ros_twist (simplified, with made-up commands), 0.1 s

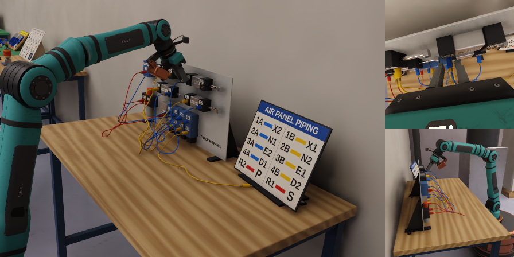R 758 381 305, 54 12 -83, 22 -98 1, 28. Base. Camera 193 -1059 617, 38 87 -32, 92 -38 5

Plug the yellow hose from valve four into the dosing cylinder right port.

twist: {linear: {x: -0.133, y: -0.041, z: 0.091}, angular: {x: 0.00, y: 0.00, z: 0.00}}
gripper: {position: 0.028}
cmd_vel: {linear: {x: 0.000, y: 0.000}, angular: {z: 0.00}}
